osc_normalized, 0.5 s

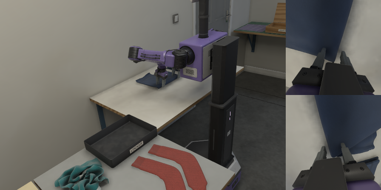R 401 -152 33, 17 -1 -98, 98 -1 17, 50. L 405 54 33, 17 -1 -99, -99 1 -17, 50. Base. Camera -802 1428 900, 64 -62 -46, -73 -68 -10

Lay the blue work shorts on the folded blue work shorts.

[-0.003, 0.003, -0.090, 0.000, 0.000, 0.000, -0.06, 0.001, 0.000, -0.089, 0.000, 0.000, 0.000, -0.06, 0.000, 0.000, 0.000]
